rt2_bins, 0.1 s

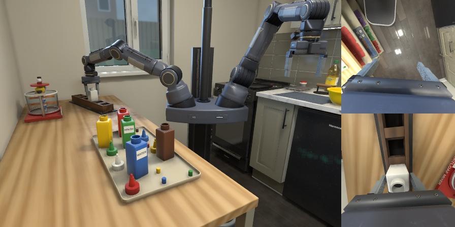R -180 -752 102, 0 0 -100, 74 -68 0, 66. L 430 308 306, 0 0 -100, 0 100 0, 110. Base. Camera 1247 -202 395, -96 0 -29, 0 100 0

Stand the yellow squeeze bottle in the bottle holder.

0 127 128 133 128 128 128 103 128 128 128 128 128 128 0 128 128 128
